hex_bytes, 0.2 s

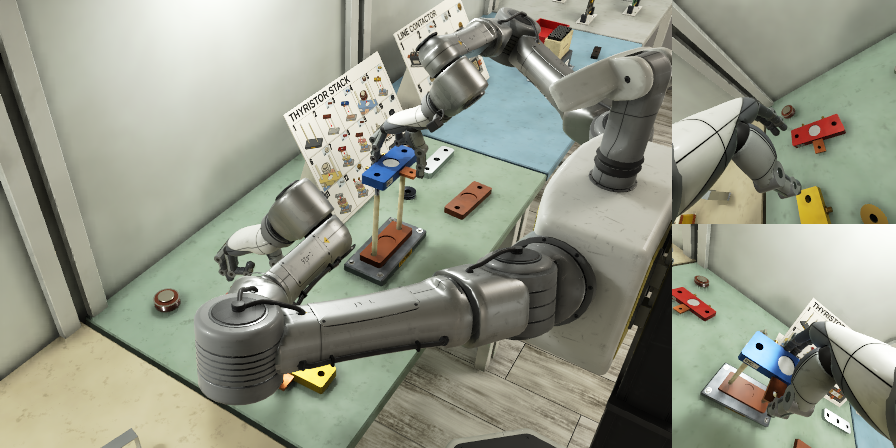R 129 741 1137, 0 100 0, -83 0 56, 81, tips 11 4 134, 26 102 137, 8 102 135, -11 47 60. L -149 833 898, 0 100 0, 93 0 -36, 82, tips 11 -2 134, 25 -100 136, 7 -100 136, -11 -44 71. Base. Camera 987, 0 62 79, 100 0 0

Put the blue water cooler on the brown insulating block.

7F98018648008008005AD80080080080080080080080080080080080080080080080080080035E800800800800800800800800800800800800800800800
